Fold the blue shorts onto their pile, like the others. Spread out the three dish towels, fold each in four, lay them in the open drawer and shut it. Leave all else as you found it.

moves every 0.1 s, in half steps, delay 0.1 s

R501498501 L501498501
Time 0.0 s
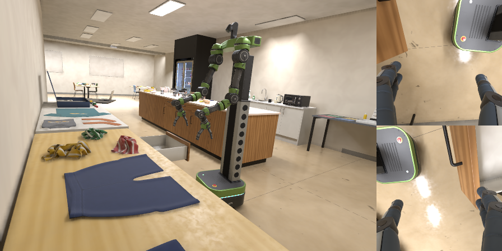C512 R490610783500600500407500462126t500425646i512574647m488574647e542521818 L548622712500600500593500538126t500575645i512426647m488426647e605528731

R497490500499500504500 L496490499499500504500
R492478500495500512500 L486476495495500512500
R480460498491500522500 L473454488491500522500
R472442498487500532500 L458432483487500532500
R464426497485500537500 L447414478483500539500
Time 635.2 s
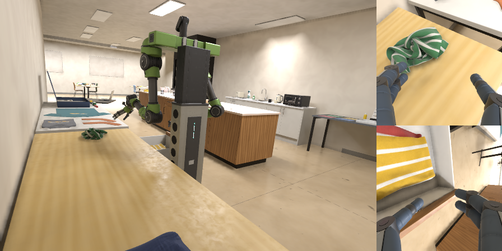C512 R468611730457568559467427560056t500463645i512536646m488536646e564552672 L355586695432573507536525590114t500566646i512435647m488435647e443563614

R494468516516502504500 L414500422503488514500
R493476513513500504500m500501500 L432500435502490513500
R496484507 L457500458
R499492504504500501500
R500496500
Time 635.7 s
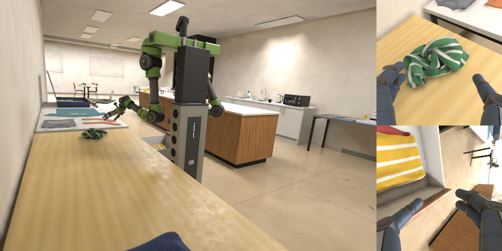C512 R467605732456562565469422554057t500462645i512536646m488536646e566552673 L341586682426567504528525593121t500569646i512432647m488432647e447563616

hold
hold
hold
L498502509494500497500t500498500i500501500m500501500
L492506520488500492500t500490503i500507502m500507502
L489512536478502488500t500495500i500504500m500504500
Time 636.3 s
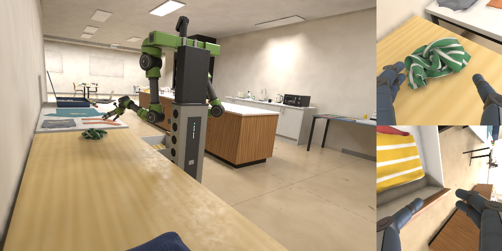C512 R467605732456562565469421554057t500462645i512536646m488537646e566552674 L340586682426567503528526593120t500569646i512432647m488432647e447563616

L485516549472502483500t500493499i500507499m500507499
L483518555465502482500t500500499i500501500m500500499
L481520559464502480500t500489501i500508501m500508501
L483520560462502482500t500496500i500504500m500504500
L483520560462502482500t500494499i500509499m500510499
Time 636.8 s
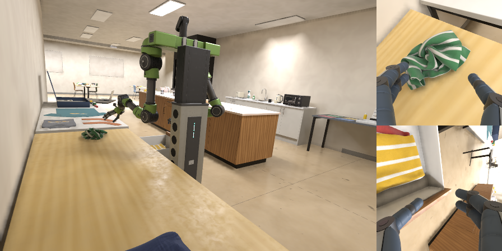C512 R467605732456562565469421554057t500462645i512536646m488537646e566552674 L337590691434574489533542585099t500557647i512441648m488441648e429564629

L483522557461500483500t500494499i500508499m500509499
L482526552460500485500i500510499m500510499
L483534539461500486500t500498500i500501500m500502500
L483542528460500488500t500489500i500508500m500508500
L485550513460500488500t500493500i500505500m500505500
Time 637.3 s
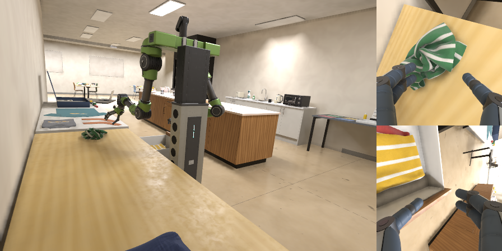C512 R467605733456562565469421554057t500462645i512536646m488537646e566552674 L334595701441575471538558573082t500551646i512452647m488452646e418561642

L485556505460500490500t500489500i500508500m500508500
L484560499459498492500t500495500
L486560498460498493500t500495500i500508500m500505500
L486552498466498496500t500495500i500505500m500505500
L490540496473500497500t500495500i500505500m500505500
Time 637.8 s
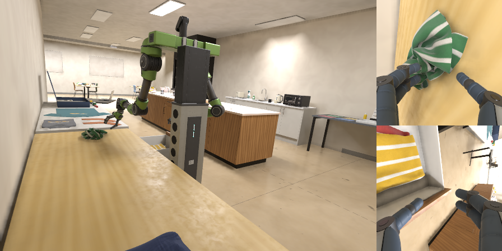C512 R467605733456562565469421554057t500462645i512536646m488537646e566552674 L331606702446568450541573554062t500539646i512460647m488460647e409556654

L494524497i500504500m500505500
Lt500494499i500505500m500505500
L501504499497500500500t500488497i500510498m500509498
L501500499t500501500i500501500m500501500
hold
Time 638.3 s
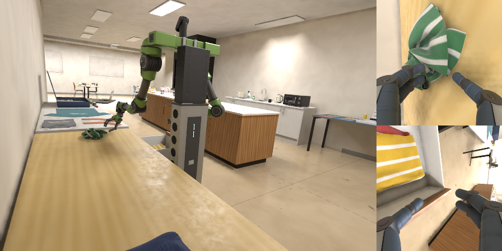C512 R467605733456562565469421554057t500462645i512536646m488537646e566552674 L330612702446562442542579545044t500530645i512469646m488468646e406553659

Lt500506501
L499500499
L493504499
L486508498
L480510498
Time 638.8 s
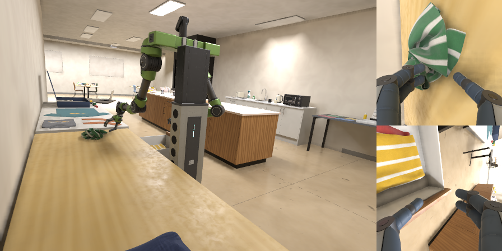C512 R467605733456562565469421554057t500462645i512536646m488537646e566552674 L329612702447561442542579545049t500534645i512467647m488467647e405553660

L477512498
L480510495
L483508489
L484504485
L485500484
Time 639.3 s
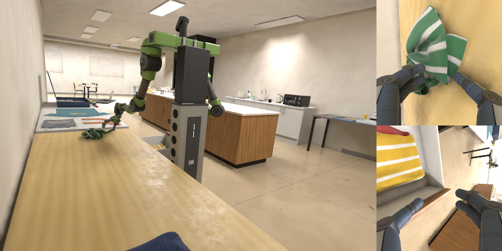C512 R467605733456562565469421554057t500462645i512536646m488537646e566552674 L325614701447561442542579545049t500534645i512467647m488467647e403552661

L485500484
L487498485
L487498485
L489498485
L489498485
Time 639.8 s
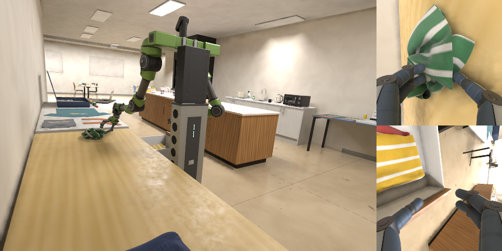C512 R467605733456562565469421554057t500462645i512536646m488537646e566552674 L322615698447562442542579545049t500534645i512467647m488467647e402552660

L491498486
L491496486
L491494486
L491492486
L490492488
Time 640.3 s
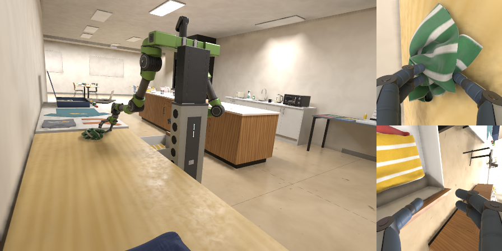C512 R467605733456562565469421554057t500462645i512536646m488537646e566552674 L320614696447562442542579545049t500534645i512467647m488467647e401552658

L493494490
hold
hold
hold
hold
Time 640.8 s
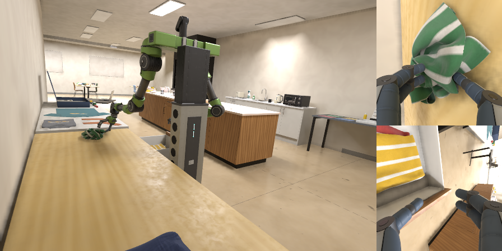C512 R467605733456562565469421554057t500462645i512536646m488537646e566552674 L318613694447562442542579545049t500534645i512467647m488467647e401552658

L501500499505500494500t500498500i500502500m500502500
L500502497511500491500t500493499i500506499m500505499
L498504496515500487500t500498500i500502500m500502500
L498506496518500484500t500490498i500508499m500508499
L498506496518500484500t500499500i500502500m500502500
L498506496519500482500t500495499i500504499m500504499
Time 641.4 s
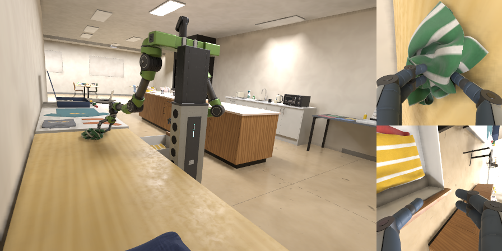C512 R467605733456562565469421554057t500462645i512536646m488537646e566552674 L318614694451568446546573550040t500529645i512472646m488471646e400552657

L498504496522500482500t500489497i500509498m500509498
L498504496523500481500t500482495i500514497m500514497
L498504496523500481500t500484495i500513497m500513497
L498504496523500481500t500492499m500508499
L498504496522500479500t500500502i500503501m500503501
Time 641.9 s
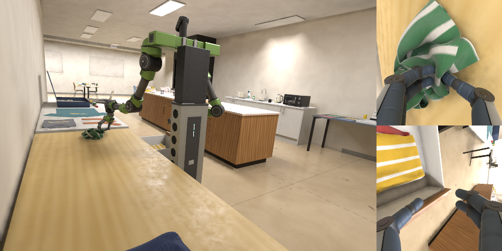C512 R467605733456562565469421554057t500462645i512536646m488537646e566552674 L318616694461582458556557560006t500510640i512487643m488486643e397552653

L498504496523500478500t500503503i500500502m500500502
L498504496523500478500t500505503i500497502m500497502
L498504496525500479500t500508503i500494502m500494502
L500504497523500481500t500510503i500492502m500492502
L500504497521500484500t500506502i500495501m500496501
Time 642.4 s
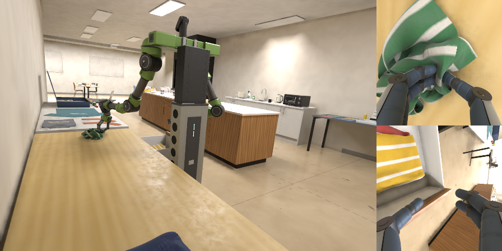C512 R467605733456562565469421554057t500462645i512536646m488537646e566552674 L318617694473591470562541567012t500514644i512486645m488485645e394551651

L501504499514500488500
L504502501
L506502503t500494498i500504499m500505499
L506500503t500487495i500510497m500510497
L506500503t500479490i500517494m500517494
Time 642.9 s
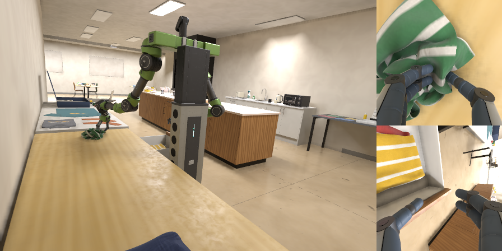C512 R467605732456562565469421554057t500462645i512536646m488537646e566552674 L318618694480596479565529570017t500517645i512483646m488483646e392551650

L506500503t500478488i500519492m500518492
L504500504t500483492i500515494m500515494
L504500504t500486493i500513495m500513495
Lt500486494i500512496m500512496
Lt500487495i500511496m500511496
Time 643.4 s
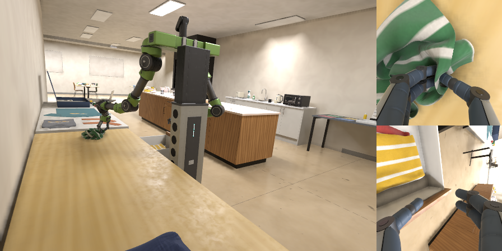C512 R467605732456562565469421554057t500462645i512536646m488537646e566552674 L319619695480596479565529570000t500508641i512490644m488491644e392551650

Lt500489495i500510496m500510496
Lt500485492i500514494m500513494
L503500500t500486493i500513495m500513495
Lt500483491i500516493m500516493
L504500501t500482490
L504500501t500481490
L504502501i500517493m500516493
hold
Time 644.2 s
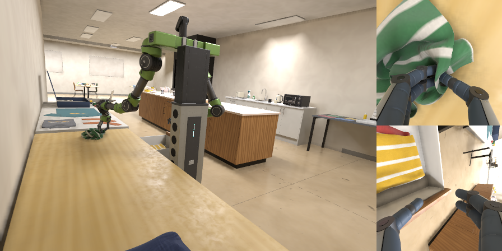C512 R467605732456562565469421554057t500462645i512536646m488537646e566552674 L319619695480596478565529570000t500507642i512490645m488491644e392551650

Li500517492m500517492
L503500500t500481489
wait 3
R501496499 L501496499
R501488499e500488500 L501488499e499488501
R501474499e500474500 L501474499e499472501
R503458500e499456499 L500456500e499456501
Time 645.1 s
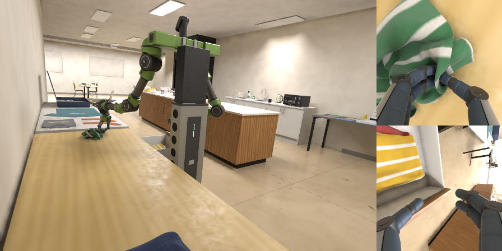C512 R467605732456562565469421554057t500462645i512536646m488537646e566551674 L320619695480596478565529570000t500507642i512491645m488491644e392551650

R503442500e499448499 L500442500e499446501
R503432500e499444499 L501430499e500444500
R501430499e500442500 L501428499e500442500
R501434499e500442500 L501434499e500442500
R501438499e500442500 L501438499e499442501
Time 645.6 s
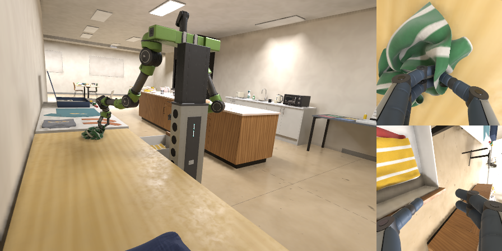C512 R467593733456562565469421554057t500462645i512536646m488537646e566540673 L319607696480596479565529570000t500507642i512490645m488491644e392539650

R501442499e500444500 L503440500e499442501
R501444499e500444500 L503444500e499442501
R501446499e500444500 L503444500e499442501
R501446499e499444499 L501444499e499442501
R501442499e499444499 L501440499e499442501
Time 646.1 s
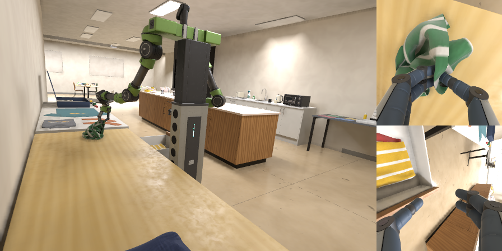C512 R467582732456562565469421554057t500462645i512536646m488537646e566531673 L320596696480596479565529570000t500507642i512491645m488491644e392530650

R501440499e499444499 L501440499e499442501
R501442499e499444499 L501442499e499442501
R501444499e499444499 L501442499e499442501
R503446500e499444499 L501446499e499442501
R503454500e499444499 L501452499e499442501
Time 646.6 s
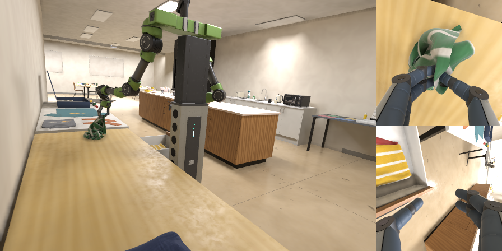C512 R467570732456562565469421554057t500462645i512536646m488537646e566517673 L319584696480596479565529570000t500507642i512490645m488491644e392517650

R503466500e499454499 L503466500e499452501
R501482499
hold
hold
L501496499
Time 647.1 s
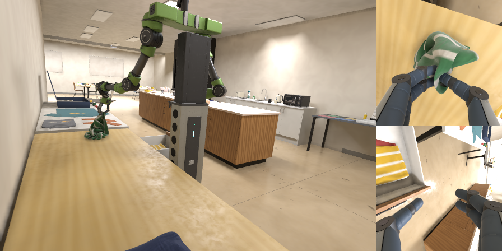C512 R467565733456562565469421554057t500462645i512536646m488537646e566511673 L319579696480596479565529570000t500507642i512490645m488491644e392511650

hold
hold
hold
hold
hold
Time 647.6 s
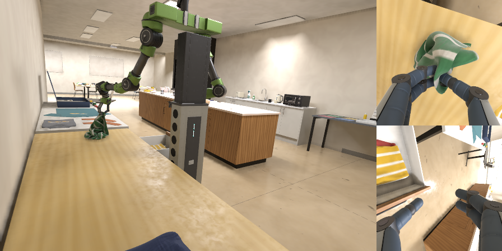C512 R467565733456562565469421554057t500462645i512536646m488537646e566511674 L319579696480596479565529570000t500507642i512490645m488491644e392511650

hold
hold
hold
hold
hold
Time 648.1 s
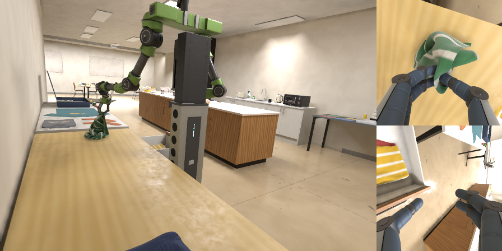C512 R467565733456562565469421554057t500462645i512536646m488537646e566511674 L319579696480596479565529570000t500507642i512490645m488491644e392511650

R500494503497502503500 L501486499500506506500
R497488506493502505500 L503474497502512510500
R495480512488506508500 L503456497502520518500
R492474514485506511500 L504440496505526524500
R491470516482508514500 L504430496504530528500
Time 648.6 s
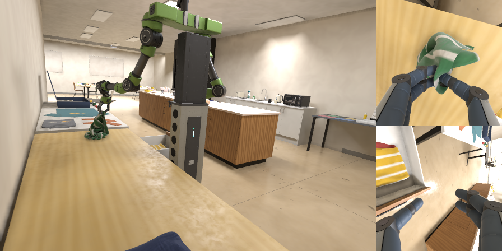C512 R466564734456563564472423557057t500462645i512536646m488537646e563512670 L319575696473594481568532566000t500507642i512490645m488491644e396513648

R489468517481508515500 L504426496504534531500
R489468517481508515500 L504424496501534531500
R490466520481508515500 L505424494501534531500
R490466520481508515500 L505424494501534531500
R490468520482508516500 L504424496501534531500
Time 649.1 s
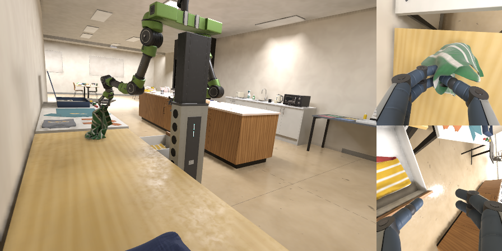C512 R464558737453566558482428567057t500462645i512536646m488537646e557514666 L319562695453588491573544552000t500507642i512490645m488491644e404517644

R488468519482508516500 L504424496500534533500
R488468519484508518500t500499500i500501500 L503424494499534531500
R490466520484508518500 L503422494497534533500
R491466519482506519500 L503422494497534533500
R490466520482506519500 L504422496497534533500
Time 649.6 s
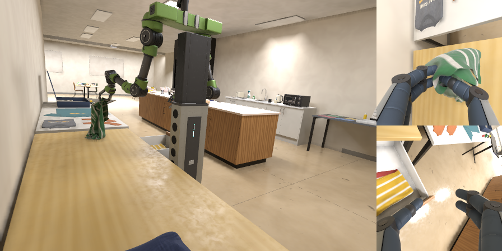C512 R461552741449568553493435576058t500462645i512537646m488537646e549516664 L319547695435576504572559536000t500507642i512490645m488491644e411520640

R490466520484506521500 L503422497497534533500
R490468520484508521500 L506422500496534531500
R490468520485508522500 L506422503494532533500
R488468519485508522500 L507422504494532533500
R490466520485506522500 L507422507493532534500
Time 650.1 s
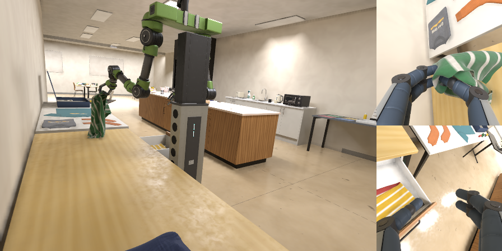C512 R459546745442566548505444583058t500462645i512537646m488537646e541518664 L319532695423561520564575518000t500507642i512491645m488491644e416522637

R490466520487506523500 L509420505493532534500
R490466520487506523500 L507418507492532533500
R488466519488508525500 L507418507490530534500
R490466520488508525500m500501500 L507418507490530534500
R490466520488508525500 L507418507489530536500
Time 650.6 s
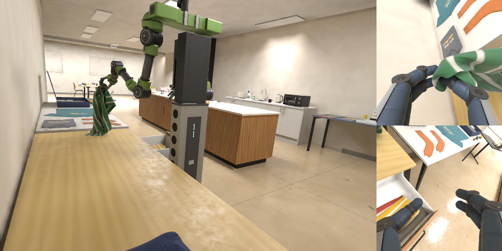C512 R456539749434560545519455587058t500462645i512537646m488537646e535520666 L320514697417542536545589500000t500507642i512491645m488491644e418522636

R490466520490506526500 L507416507487530535500
R490464520490506526500 L507416507487528535500
R487464520491506527500 L509414508487528535500
R487464520491508527500 L509414508486528536500
R487464520493508529500 L510414509486526536500
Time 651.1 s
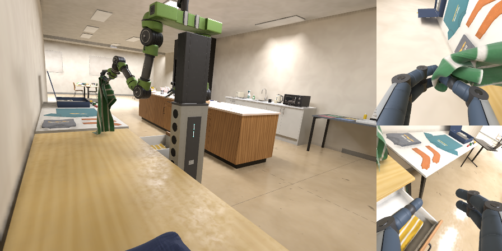C512 R453532753426551544529465589059t500462645i512537646m488537646e531521668 L321498699417526550522597486000t500507641i512491645m488491644e417522636

R488464522493508529500 L512416514485526537500
R488464522494508530500 L518420519483524536500
R488464522494508530500 L527426530483524536500
R488464522496508531500 L537434542483524536500
R488462522496508531500 L543440550482522538500
